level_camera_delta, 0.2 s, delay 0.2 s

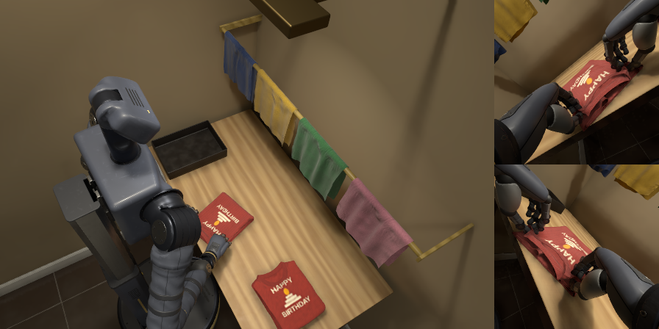R -61 1427 628, 13 93 33, 36 -36 86, 7, tips 16 38 123, 21 59 125, 4 60 125, -12 56 122, -28 58 109. L -176 1424 732, 33 93 17, -81 38 -44, 3, tips 16 -42 122, 20 -60 125, 4 -60 124, -13 -57 122, -28 -59 109. Base. Camera 2248, 3 81 59, 100 -4 0

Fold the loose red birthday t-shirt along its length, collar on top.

R501500500499500500507t500494501i500503500m500502500r499505500l500506500 L500500500500500500503t500507502i500499500m500499501r500496500l500495500 B500500500
